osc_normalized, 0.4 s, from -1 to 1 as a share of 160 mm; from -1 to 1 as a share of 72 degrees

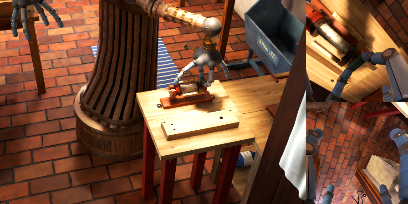R 570 44 329, 9 39 -92, 84 47 28, 195, tips 0 -110 179, 109 0 179, 0 109 179, -109 0 179. L 166 688 122, 0 0 -100, -60 -80 0, 41, tips 0 30 178, 137 0 162, 0 -31 178, -121 0 175. Camera 1533 1362 1312, -61 -43 -67, -60 80 4

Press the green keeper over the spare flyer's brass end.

[0.000, -0.003, 0.000, 0.000, 0.000, 0.000, -1.00, 0.000, 0.000, 0.000, 0.000, 0.000, 0.000, 0.000, 0.000, 0.000, 0.000, 0.000, 0.000, -0.002, -0.004, -0.062, 0.000, 0.000, 0.000, 0.74, 0.000, 0.000, 0.000, 0.000, 0.000, 0.000, 0.000, 0.000, 0.000, 0.000, 0.000, 0.000]
